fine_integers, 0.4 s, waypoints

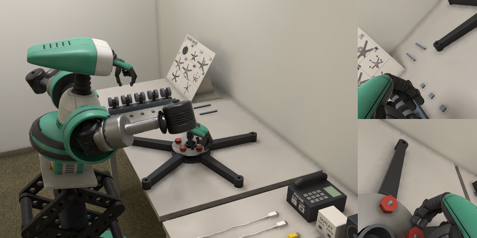R 522 -59 59, 1 2 -100, 94 -35 0, 38, tips 14 20 124, 24 73 126, 6 74 126, -10 40 62, -22 39 56. L 354 462 183, 0 1 -100, -97 25 0, 38, tips 15 -20 124, 24 -74 126, 6 -73 126, -10 -40 66, -22 -39 60. Base. Camera -69 -1395 954, 31 83 -46, 93 -37 -3
52206,-5857,5901,-25716,-17853,-293,3843,1377,1992,12415,2412,7303,12560,602,7366,12562,-1027,4017,6190,-2151,3915,5578,35371,46218,18294,-19172,24785,51,3828,1528,-2011,12441,2393,-7365,12577,583,-7314,12566,-1002,-3994,6573,-2150,-3877,5998,0,0,0

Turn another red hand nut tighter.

52155,-5909,7524,-25713,-17857,-290,3805,1424,2025,12424,2403,7298,12564,624,7359,12579,-1026,4012,6447,-2055,3867,5901,35374,46217,18295,-19171,24785,51,3812,1593,-1950,12440,2395,-7334,12575,583,-7309,12569,-1006,-4001,6571,-2123,-3869,6003,-5,-12,1
